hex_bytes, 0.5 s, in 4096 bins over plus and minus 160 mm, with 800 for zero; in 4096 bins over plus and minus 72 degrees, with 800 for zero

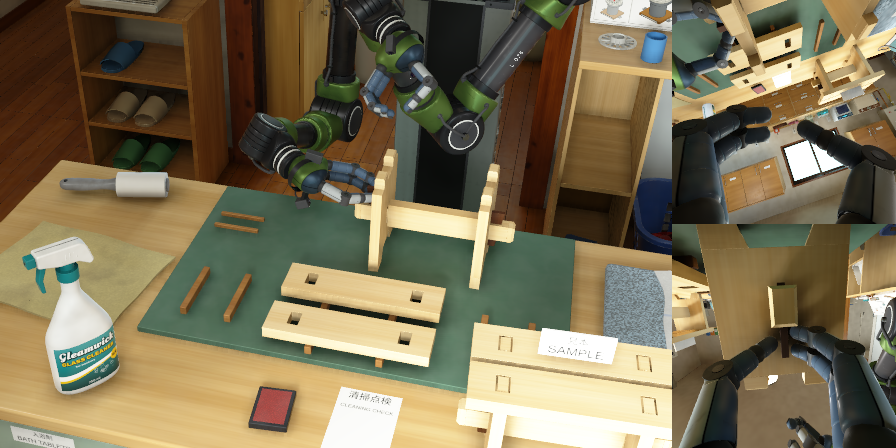R 78 922 1407, 96 23 -17, 17 3 99, 13, tips 0 -16 145, 12 15 146, -12 14 146. L 119 755 1400, -5 64 -77, 85 -38 -37, 25, tips 0 22 129, 12 -20 130, -12 -21 130. Base. Camera 1058, 1 58 82, 100 -2 0

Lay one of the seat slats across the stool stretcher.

80880563D800800800DF68007F080A80080C80480080E803800800800800800800CD4800800800800800800800800800800800800
